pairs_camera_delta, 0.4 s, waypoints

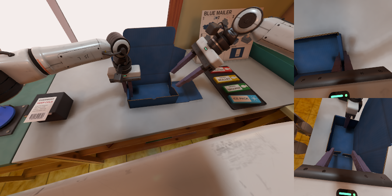R 138 -96 458, -58 48 66, -13 -85 50, 73. L -93 -20 527, 0 58 81, -99 11 -8, 8. Base. Head -14 54. Camera 429, 0 -59 -81

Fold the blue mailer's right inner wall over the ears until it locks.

R: position x=+103 y=-17 z=+4 rotation rx=+6.6 ry=-8.1 rz=+0.7 grip=-41 | L: position x=-1 y=+2 z=+1 rotation rx=-0.7 ry=-0.2 rz=+0.0 grip=-8 | base forward=+0 left=+0 turn_left=+0.0 | head pan=-0.1 tilt=+0.0
